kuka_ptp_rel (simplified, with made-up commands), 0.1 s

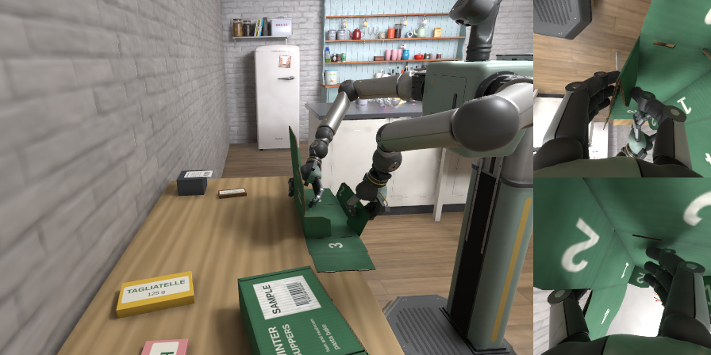R joints 85 54 -122 107 -2 3 -44, 565 -99 49, 39 73 -57, -91 20 -36, 66, tips 0 -43 145, 23 42 146, 0 41 146, -23 41 146. L joints 92 48 -111 131 -48 -15 -8, 403 76 60, 14 -41 -90, 99 14 9, 20, tips 0 21 142, 23 -10 145, 0 -16 145, -23 -25 145. Torso joints 689. Base. Camera 734 1044 541, -3 -94 -34, -100 4 -3

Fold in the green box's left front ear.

R: GRIP(64.7)
L: GRIP(0.0)
L: SET_thumb({thumb_x 0.0, thumb_y -2.2, thumb_z -1.0})
L: SET_index({index_x 0.0, index_y 2.8, index_z -1.2})
L: SET_middle({middle_x 0.0, middle_y 2.2, middle_z -1.0})
L: SET_ring({ring_x 0.0, ring_y 1.8, ring_z -0.5})
